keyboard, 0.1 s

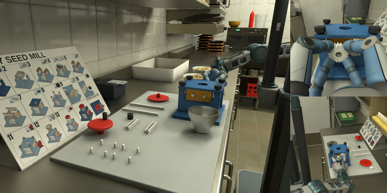R 283 245 942, -40 0 -91, -65 70 29, 31, tips 0 -25 157, 25 0 157, 0 25 157, -25 0 157. Base. Camera 1199, 0 30 95, 100 -1 0

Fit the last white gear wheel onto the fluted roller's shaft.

> a2 s3 x15
